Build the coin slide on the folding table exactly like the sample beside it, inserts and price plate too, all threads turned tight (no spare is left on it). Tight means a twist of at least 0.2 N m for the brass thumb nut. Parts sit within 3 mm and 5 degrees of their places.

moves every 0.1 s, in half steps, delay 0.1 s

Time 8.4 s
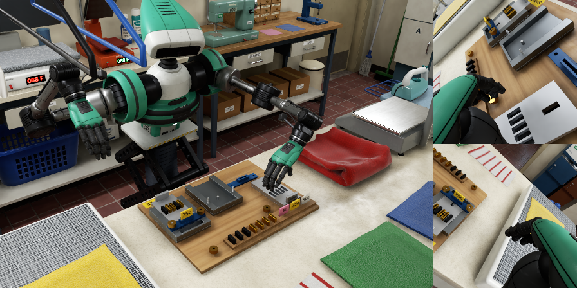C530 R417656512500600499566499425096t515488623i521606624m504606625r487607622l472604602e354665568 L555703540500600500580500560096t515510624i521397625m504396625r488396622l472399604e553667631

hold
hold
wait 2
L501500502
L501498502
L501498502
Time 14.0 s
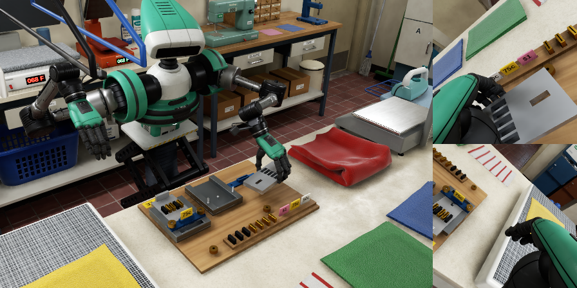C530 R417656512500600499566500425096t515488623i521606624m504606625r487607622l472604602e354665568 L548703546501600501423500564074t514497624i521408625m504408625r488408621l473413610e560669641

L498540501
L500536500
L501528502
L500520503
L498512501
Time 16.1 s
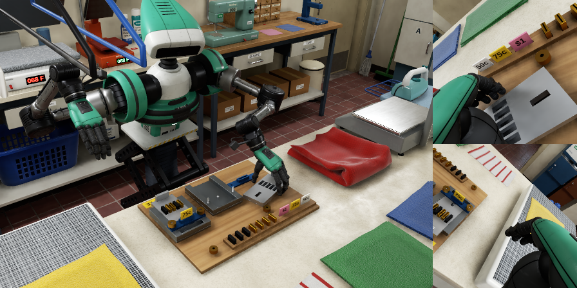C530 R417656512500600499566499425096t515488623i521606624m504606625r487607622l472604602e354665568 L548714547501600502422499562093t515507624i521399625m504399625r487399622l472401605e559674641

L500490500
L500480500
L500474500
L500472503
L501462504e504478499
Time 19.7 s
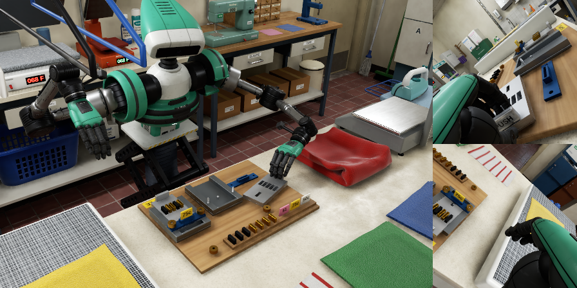C530 R417656512500600499566499425096t515488623i521606624m504606625r487607622l472604602e354665569 L557712561469587461554550568024t515472624i521433625m504433625r487432622l472431609e566687675

Lt500499500i500501500m500501500
Lt499500501i500502501m500502501r500504500l500503500
Lt499500502i500503501m500503501r500506500l500505500
Lt500498501i500505500m500505500r500506500l500505500
L500500500t500495500i500507500m500506500r500506500l500506500
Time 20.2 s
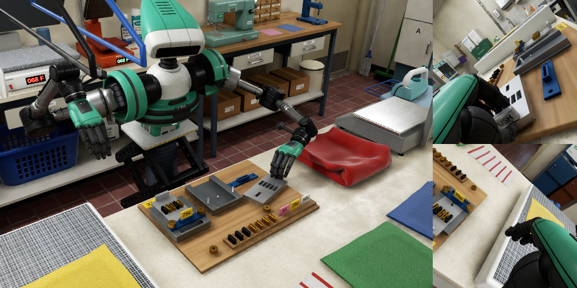C530 R417656512500600499566499425096t515488623i521606624m504606625r487607622l472604602e354665569 L557712561469587461554550568016t515468625i521439626m504437625r487438622l472435609e566687675

Lt500494500i500506500m500505500r500506500l500506500e504492502
Lt500494500i500501500m500505500r500501499l500506500
Lt500499499i500500499m500506500l500506500
Lt500493498i500507498m500502499r501503499l500506500
Lt501484494i499512496m500503497r501503499
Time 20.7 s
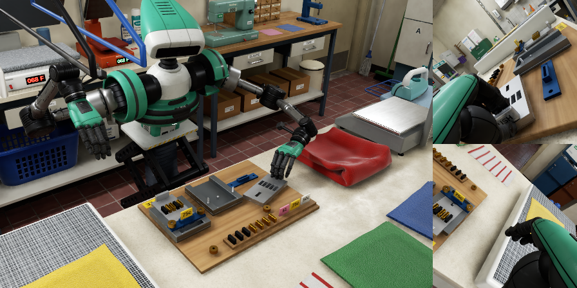C530 R417656512500600499566499425096t515488623i521606624m504606625r487607622l472604602e354665568 L557712561469587461554550568010t515466625i521441626m504442627r487439622l472445610e567686675

Lt502476491i499515495m500505496r501504499
Lt503475490i499515495m501506497
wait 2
L501490502497500502500t502477491i498516494
L502478503492498506500
L504460505486498511500
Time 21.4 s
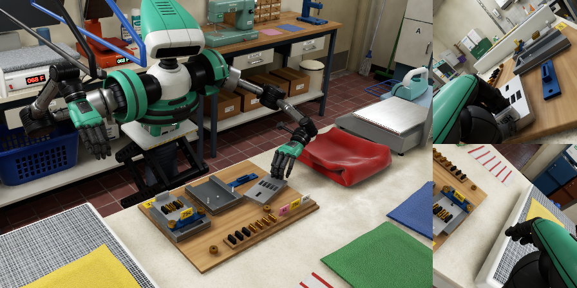C530 R417656512500600499566499425096t515488623i521606624m504606625r487607622l472604602e354665568 L557712561469587461554550568007t515465624i521442626m505442625r488440622l472447609e567686676

L501448507483498514500
L492444509483494514500
L477446510483488514500
L452464510489478509500
L431482508492468503500
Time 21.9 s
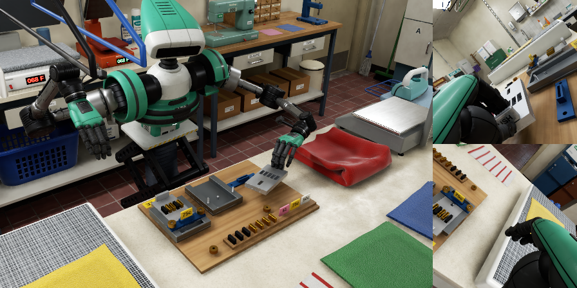C530 R417656512500600499566500425096t515488623i521606624m504606625r487607622l472604602e354665568 L555700562464578448543563564008t515465625i520442626m505442625r488440622l472447609e566687684

L419492507496464501500e505468559
L421492506496464501500
L437492504498470501500
L452494504497480502500
L462494504497488502500
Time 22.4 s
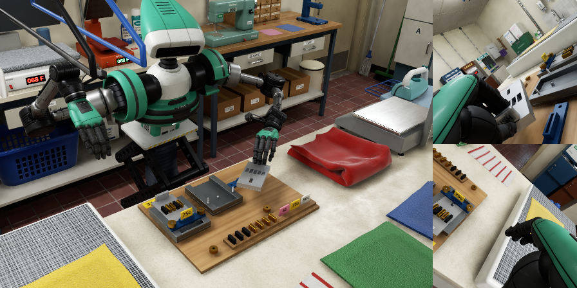C530 R416656512500600499566499425096t515488623i521606624m504606625r487607622l472604602e354665569 L538699563480578440524563574008t515465625i520442626m505442625r488440622l472447609e569676692

L464494503494490502500e497512500
L466496501496488501500e492532496
L462496499496484501500e484556495
L446498499496474501500
L429496497496466501500
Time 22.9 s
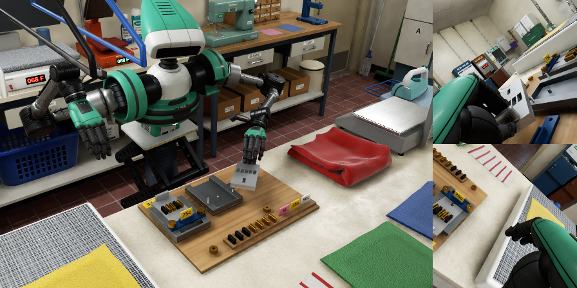C530 R417656512500600499566499425096t515488623i521606624m504606625r487607622l472604602e354665568 L528699563487577438515564576008t515465625i520442626m505442625r488441622l472447609e566686691

L421494496496460501500
L418492493496458501500
L416494490496458501500e419598409
L415496488497460500500
L413496486498462497500
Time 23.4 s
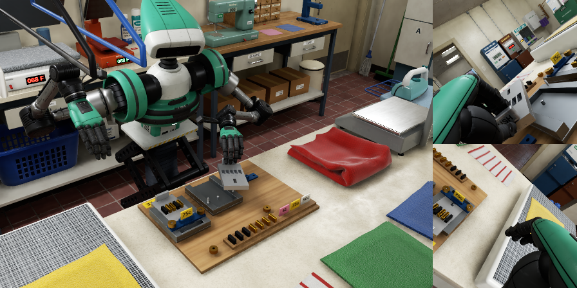C530 R417656512500600499566500425096t515488623i521606624m504606625r487607622l472604602e354665568 L511699561506577436490564576008t515465625i520442626m505442625r488441622l472447609e552709676

L413498486499462498500
L415498485499462498500
L422498485497464500500
L433496486498468497500e416504428
L449498489498476497500e439494444
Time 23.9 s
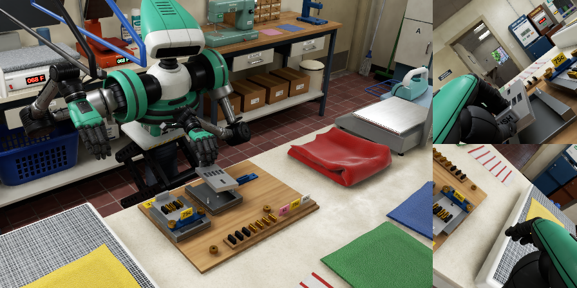C530 R417656512500600499566499425096t515488623i521606624m504606625r487607622l472604602e354665568 L490699557528577442464564568008t515465625i520442626m505442625r488441622l472447609e522721649

L468502495498486497500e470492465
L484510499e496494485
L496506501e506494495
hold
L498496501498500497500
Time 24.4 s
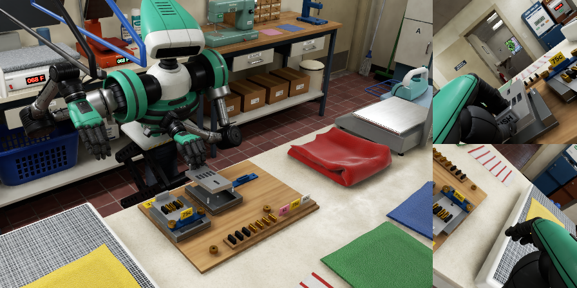C530 R417656512500600499566499425096t515488623i521606624m504606625r487607622l472604602e354665568 L484700556534577445458564564008t515465625i520442626m505442625r488441622l472447609e518720644

hold
hold
L500498500498496501500e501496494
L500502500498494504500e500492487
L497506500500496503500e506490488
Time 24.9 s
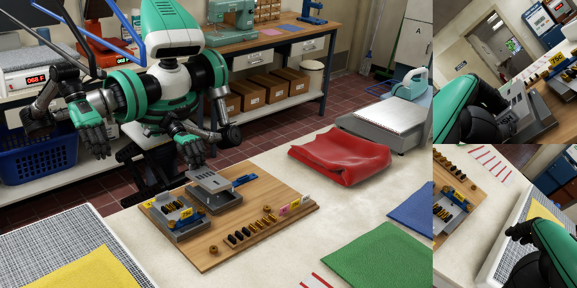C530 R417656512500600499566499425096t515488623i521606624m504606625r487607622l472604602e354665568 L484701556534577446457564564008t515465625i520442626m505442625r488441622l472447609e518719643

L498510501e511492494
L500508503e505500504
L500508503e497508510
L498508501
L500506500
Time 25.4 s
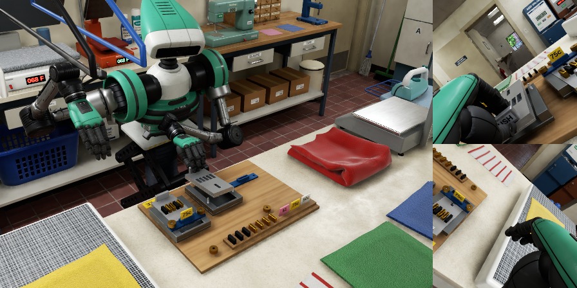C530 R417656512500600499566500425096t515488623i521606624m504606625r487607622l472604602e354665568 L484704556534578447455563564008t515465625i520442626m505442625r488441622l472447609e519720643

L500506503
L500504503t503476491i500516494m500506497r499502499
L502502503
L504500505
L502502503499500496500
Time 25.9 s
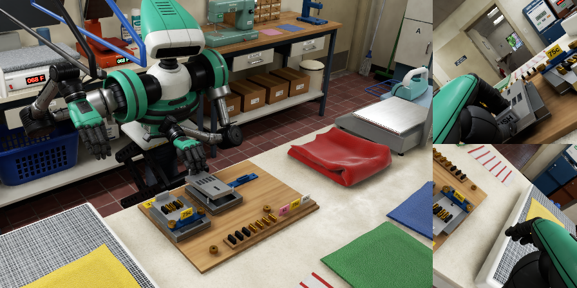C530 R417656512500600499566499425096t515488623i521606624m504606625r487607622l472604602e354665568 L484706556534578447455563564008t515465625i521442626m505442625r487440622l472447609e519720645

L498502501501500494500
L497502500501498492500
L497502500502498493500
L498502501501500494500
L498498501
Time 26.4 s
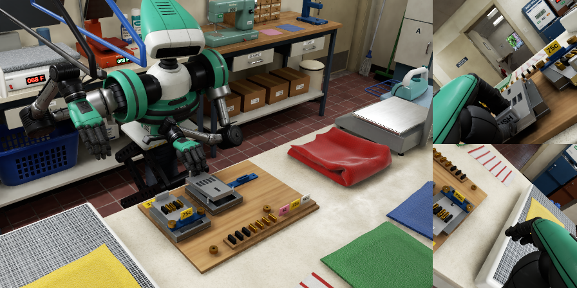C530 R417656512500600499566499425096t515488623i521606624m504606625r487607622l472604602e354665568 L484707556537578450457563565008t516465625i521442626m505442625r487441622l472447609e519720644

hold
hold
L498500501499498498500
L498506501
L499506498503498500500e502494493
